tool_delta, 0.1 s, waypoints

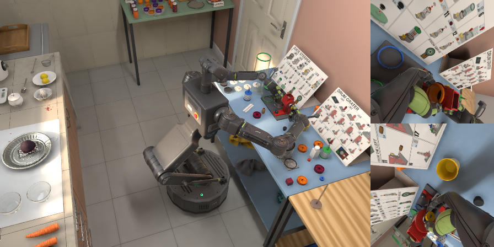R 738 1455 1542, -13 -6 99, 24 97 9, 22, tips 15 27 125, 24 64 126, 7 65 126, -10 40 66, -21 39 60. L 704 1454 1651, 31 2 -95, -70 -67 -24, 50, tips 15 -15 124, 24 -79 126, 7 -80 125, -10 -43 56, -22 -42 51. Base. Camera 1569, 0 72 69, 100 0 0

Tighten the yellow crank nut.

R500500500498500510482t503527491i498490496m499487495r500500497l500500497 L499500501500500498485t504463489i498518497m499519495r500501500l501500500 B500500500
